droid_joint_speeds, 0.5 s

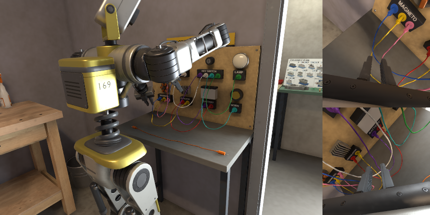R joints 106 11 -105 111 -114 86 -43, 449 -6 239, 59 -11 -80, -49 -83 -25, 21. L joints 95 49 -121 127 -142 73 -55, 441 212 128, 57 15 -81, 48 -86 18, 21. Torso joints 476. Base. Camera -417 -600 461, 73 62 -29, 63 -77 -5

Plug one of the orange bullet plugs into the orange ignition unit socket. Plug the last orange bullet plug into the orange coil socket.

[-0.19, 0.25, -0.26, 0.30, 0.01, 0.29, 0.67, 0.81, -0.27, -0.26, 0.09, 0.04, 0.16, 0.64, 0.77, 0.81, 0.000, 0.000, 0.000, 0.000]
